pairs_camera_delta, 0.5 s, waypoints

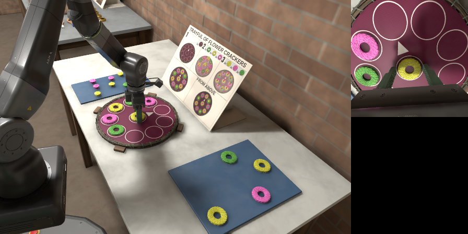R -152 -11 1124, -4 77 63, 25 62 -74, 67. Base. Camera 739, 4 -77 -63

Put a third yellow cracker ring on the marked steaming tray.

position x=+26 y=-24 z=-36 grip=+11 | base forward=+0 left=+0 turn_left=+0.0
